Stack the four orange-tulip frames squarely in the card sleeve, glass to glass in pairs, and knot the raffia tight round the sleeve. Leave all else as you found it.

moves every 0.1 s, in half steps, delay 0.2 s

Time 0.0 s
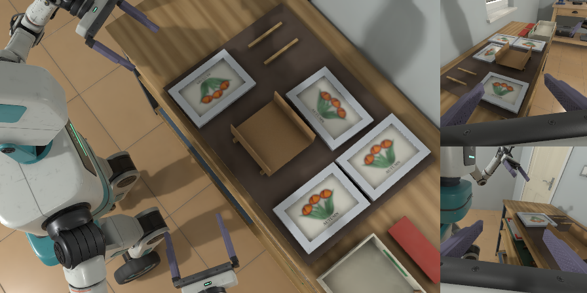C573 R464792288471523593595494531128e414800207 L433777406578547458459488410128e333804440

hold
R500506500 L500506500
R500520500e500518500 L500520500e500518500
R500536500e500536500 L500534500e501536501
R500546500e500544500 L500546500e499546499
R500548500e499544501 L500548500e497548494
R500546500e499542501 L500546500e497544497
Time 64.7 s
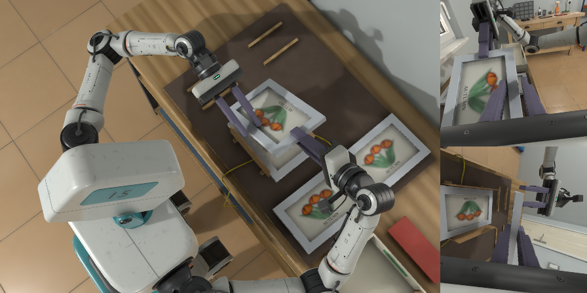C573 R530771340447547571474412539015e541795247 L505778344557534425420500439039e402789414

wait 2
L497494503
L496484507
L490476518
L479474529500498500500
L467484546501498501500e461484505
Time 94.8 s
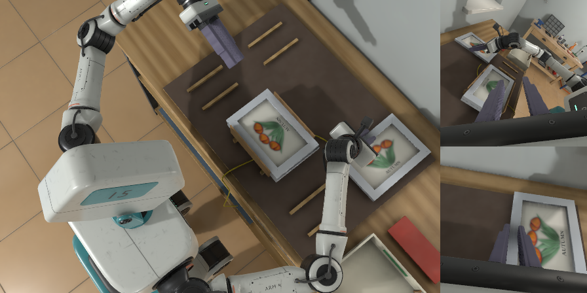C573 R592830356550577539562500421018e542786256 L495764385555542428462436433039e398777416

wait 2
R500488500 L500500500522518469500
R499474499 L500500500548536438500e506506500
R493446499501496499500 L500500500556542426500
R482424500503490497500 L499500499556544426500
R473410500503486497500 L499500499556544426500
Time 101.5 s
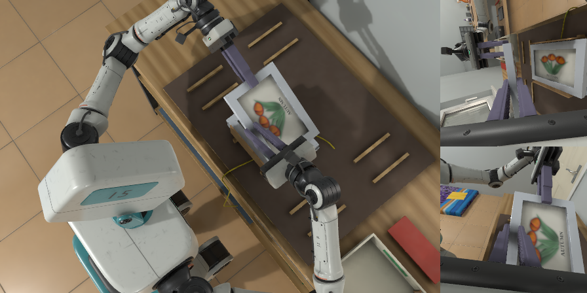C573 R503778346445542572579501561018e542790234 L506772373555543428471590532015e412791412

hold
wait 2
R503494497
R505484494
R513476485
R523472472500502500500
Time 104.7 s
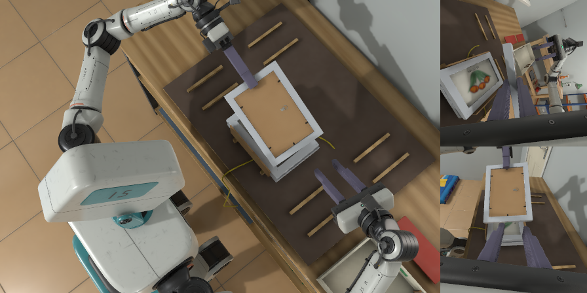C573 R548775319461553575589500546039e539783217 L506772372554544428516411458015e402776415

L490562518487500488500
L488574522486502485500
L489576525485502484500
L490566523487500488500
L492550517491500489500
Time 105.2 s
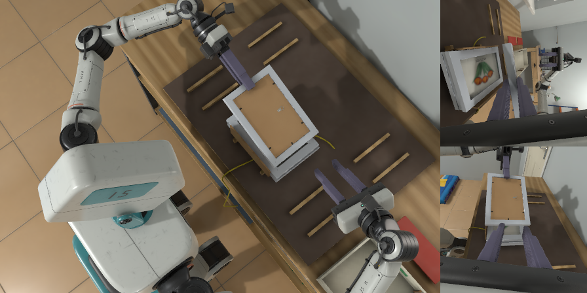C573 R548775318461553575589500546039e539783217 L504786376557532425521405476015e394786415

L495530509494500492500
L497512503
hold
hold
hold
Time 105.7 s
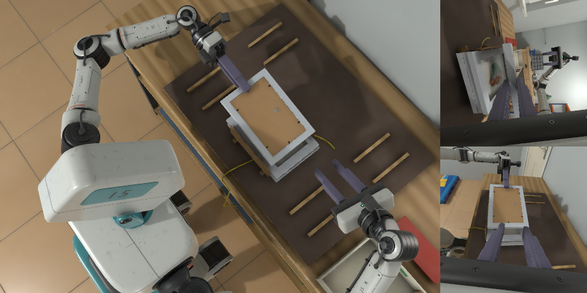C573 R548775319461553575589500546039e539783217 L502798380560521423513402483015e389794413

hold
L498504496497500497500
L495514493494500497500
L496528496
L499536499499500499517
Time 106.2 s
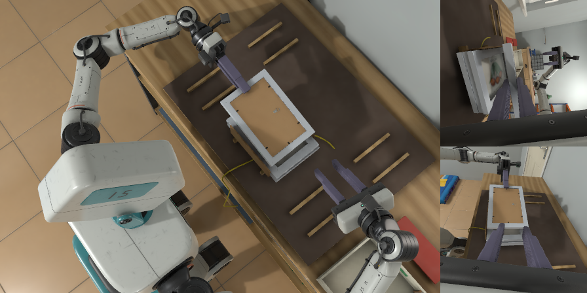C573 R548775318461553575589500546039e539783217 L501799380560521422513402483015e389794413

L500534500504500501500
L499528501507500507500
L499532501512500511500
L499546501515500513500
L500538500516500512500
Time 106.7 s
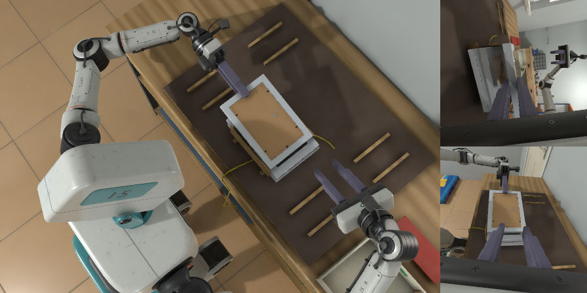C573 R548775318461553575589500546039e539783217 L501807380559524423515403481019e388796413

L499530499513500509500
L499524499509500508500
L500518500506500505500
L500508500
L499502501
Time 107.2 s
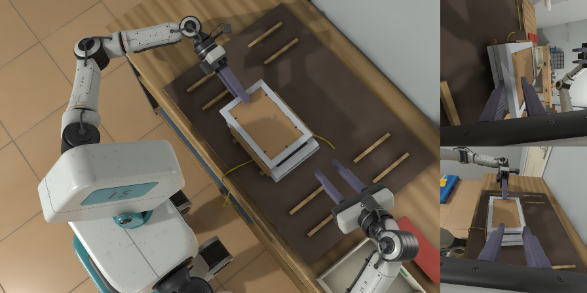C573 R548775318461553575589500546039e539783217 L501817380556538427523408470032e389795413

L489500515
L479498529
L472498534
L475494531
L487478523501500501500
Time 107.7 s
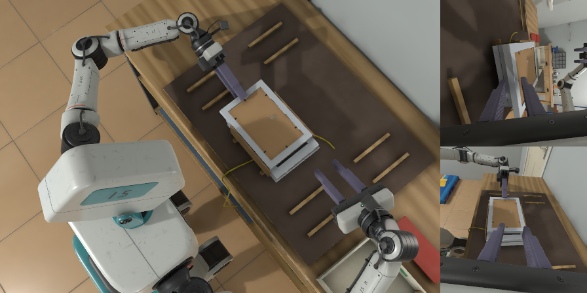C573 R548775318461553575589500546039e539783217 L498817384556539427524408469032e388794413

L501466511503500503500
L508476497
R501502501500500500494 L515492484
R508514515499498499500 L521500473e514496502
R516530533 L527500467
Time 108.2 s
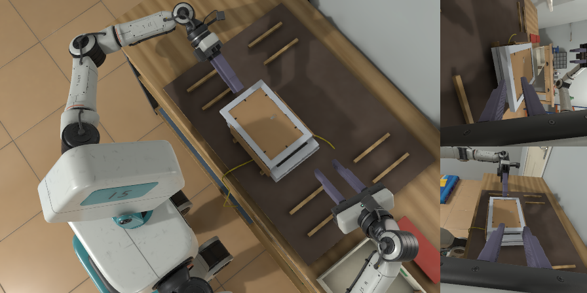C573 R548775318461553575589500546039e539783217 L496812387556540427525409468032e387792414

R525548552499496499500 L525500466
R532562566499496499500 L522500469
R535566572497496497500 L515500481
R535568572497496497500 L508500488
R535572566499496499500
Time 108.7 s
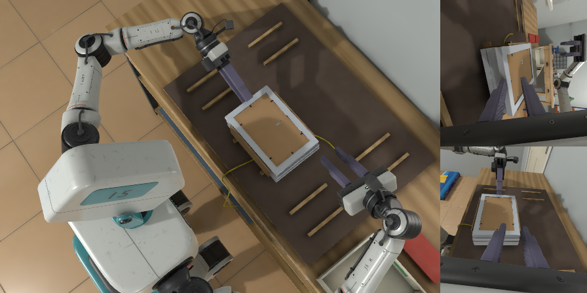C573 R554787331459554573587500549033e542786227 L503812379556540427525409468032e391792414

R534578555499496499500 L500498500
R533586541497498497500 L492490512
R528590528 L484476521
R522578517499500499500 L481454524
R518556510 L480436522
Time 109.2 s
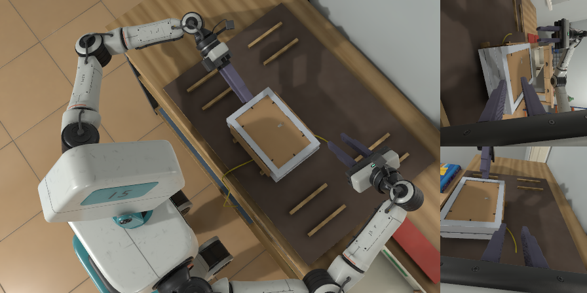C573 R563809346456557570585500553033e543790246 L502810380556540427525409468032e391792414

R510528507500500497500 L481424518499502499500
L484422512
L489436509
L493456507
R500500500 L497478503
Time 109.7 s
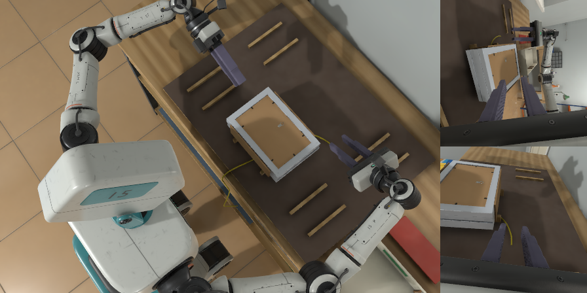C573 R566819349456557569585500553033e541793251 L497791385556540427524408469032e390786415

L499492499
hold
hold
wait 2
L501502501
hold
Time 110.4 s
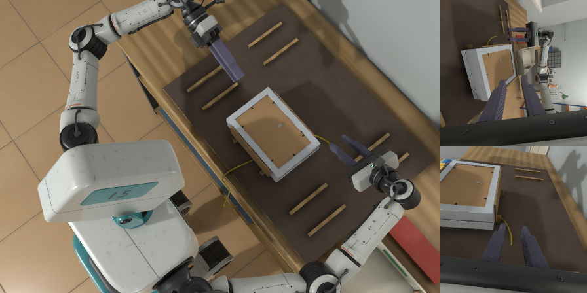C573 R566819349457557569585500553033e541793251 L496787385555540427524408469032e390784415

hold
hold
R497512506
R494526513
R490540520
R490546523
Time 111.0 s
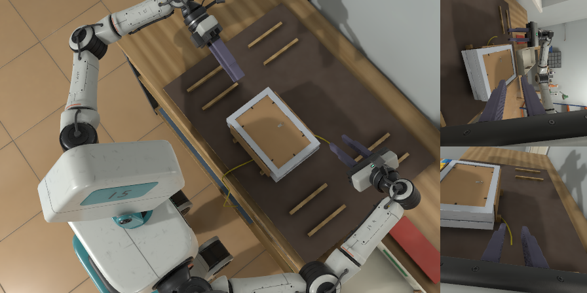C573 R566820349457557570585499553033e541793251 L497787385555540427524408469032e390784415

R492546517
R496536510
R500526503500500500500
R500518500
hold
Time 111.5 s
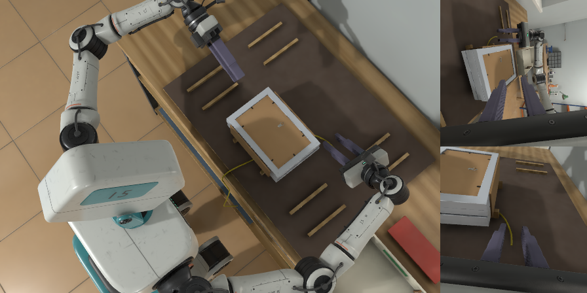C573 R563831354457557569585500553033e540798254 L497787385555540427524408469032e390784415

hold
R500500500500500500468
hold
hold
hold
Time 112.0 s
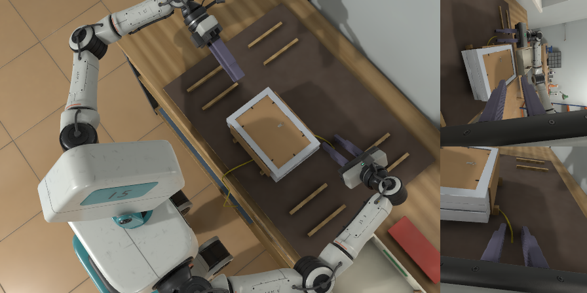C573 R564834354456557569585500553033e539799254 L497787385555540427524408469032e390784415

hold
hold
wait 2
R497486506 L496500499504502496475
R495470512 L491498498507506493500
R492454517 L487496496511508491500
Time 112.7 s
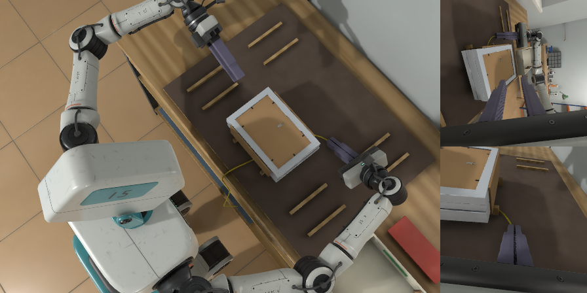C573 R563834354456557569585500553002e539799255 L497787385555540427524408468032e390784415

R490444520 L484496494515510486500
R482432529503504503500 L483496492516512485500
R475426537506506503500 L483496492518514486500
R470418543507508504500 L483494492519514485500
R464412546510510507500 L481494494518512484500
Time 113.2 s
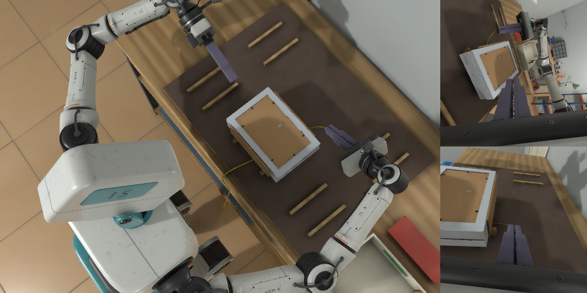C573 R560818360457556571586500552002e540794256 L493787384553543427510411455003e388783415

R463410544512512505500 L481496494518512484500
R462410539512510505500 L481496494519514485500
R461408519515504508500 L483494492518514486500
R459406498516498509500 L483494492518514486500
R459404479516496509500 L483494492519514485500
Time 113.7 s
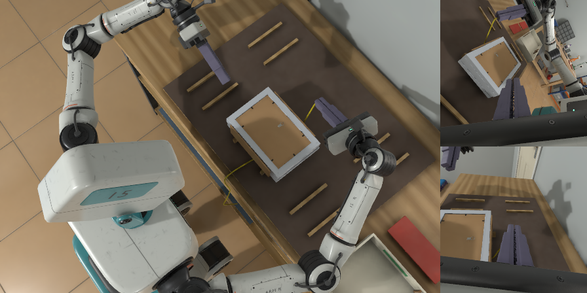C573 R550794371461547579590499544002e541790257 L487785382551548428490421440003e386783415

R457404472516494509500 L481496494518514484500
R459404471516494509500 L483496495516512485500
R457402472515492511500 L483496495518512486500
R457402472516492509500 L483494492519514485500
R459404471516494509500 L483494492518514484500
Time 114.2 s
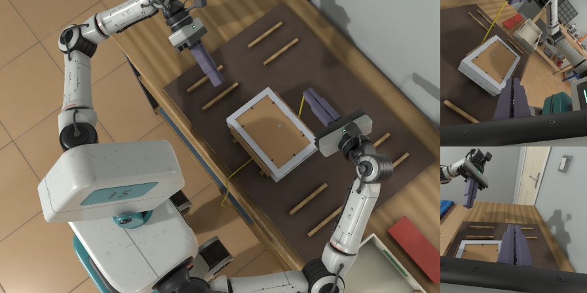C573 R538767365455531584588500547002e542787252 L483784380549553431471435430003e383782415

R459404471516494509500 L481496494516514485500e483490498
R459402471515494508500 L483496495518512486500
R459404471513494506500 L484494494519512485500
R460404472512496508500 L483494495518514484500
R462404474510498507500 L483494495518514484500
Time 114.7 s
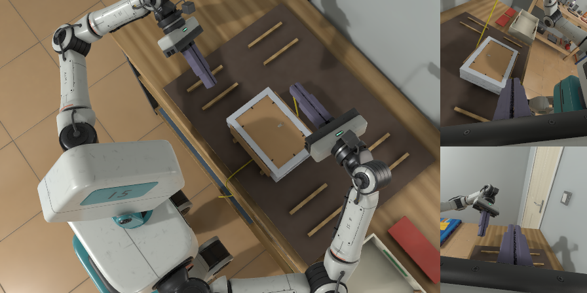C573 R527740357448516584585500552002e543782250 L478782379549557434454453425003e380780414

R463402475509500505500 L483496492518514486500
R462402474509500505500 L483494492518512486500
R462404474510500507500 L483494495518512484500
R463404475510500507500 L483494495518514484500
R463404475509500505500 L484494494518514486500
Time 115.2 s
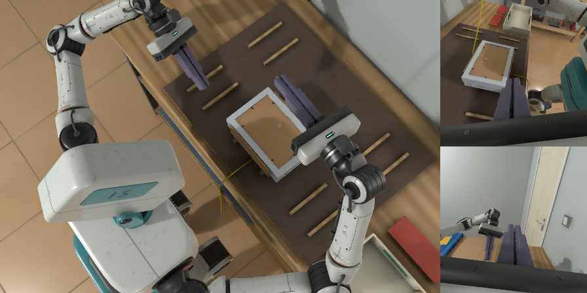C573 R516713350447505584584500554002e543772250 L473781377550561439439475425003e376779414

R463404475509500505500 L484496494516512488500
R463402475509500505500 L486496495515512486500
R463402472509500505500 L489496498512510489500
R463404472510500507500 L491498498510506492500
R465404474510500507500 L496498499
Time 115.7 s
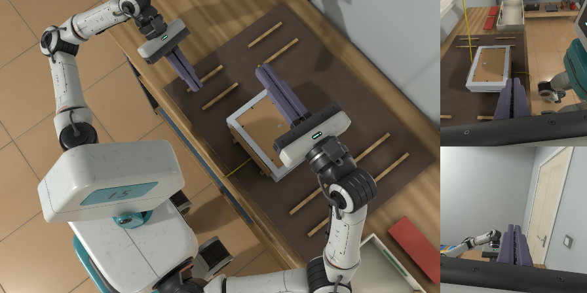C573 R505686343446496584584500554002e541757252 L469779376551564443428496431003e372778413

R466406475509500505500 L499500499501502499500
R471424482507502504500 L500500500
R479446487507502504500
R491472492503500503500
L500500500
